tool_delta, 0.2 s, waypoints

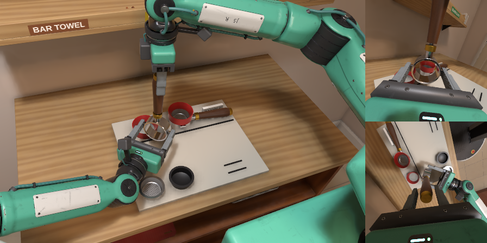R -16 481 569, 0 100 -2, 15 -2 -99, 45. L -20 641 561, 36 1 93, 93 -1 -36, 81. Base. Camera 759, 6 73 68, 100 -8 0

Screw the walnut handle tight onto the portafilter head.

R500501500500500446500 L501500500500500500490 B500500500
